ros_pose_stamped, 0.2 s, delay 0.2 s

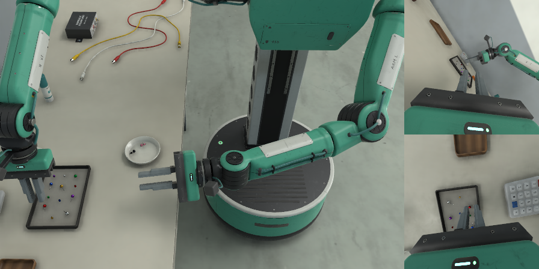R 583 -669 51, 25 2 -97, 8 -100 0, 12. L 566 -412 96, 16 -99 0, -67 -11 73, 18. Camera 1078 -269 830, -67 -1 -75, -2 100 0
right_pose: {position: {x: 0.5833, y: -0.6691, z: 0.0506}, orientation: {x: -0.991, y: -0.041, z: -0.128, w: 0.003}}
right_gripper: {position: 0.0124}
left_pose: {position: {x: 0.5659, y: -0.4119, z: 0.0959}, orientation: {x: 0.677, y: -0.203, z: 0.311, w: 0.636}}
left_gripper: {position: 0.0175}

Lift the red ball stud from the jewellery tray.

right_pose: {position: {x: 0.5882, y: -0.6697, z: 0.0321}, orientation: {x: -0.991, y: -0.050, z: -0.122, w: 0.007}}
left_pose: {position: {x: 0.5642, y: -0.4120, z: 0.0969}, orientation: {x: 0.687, y: -0.161, z: 0.271, w: 0.654}}
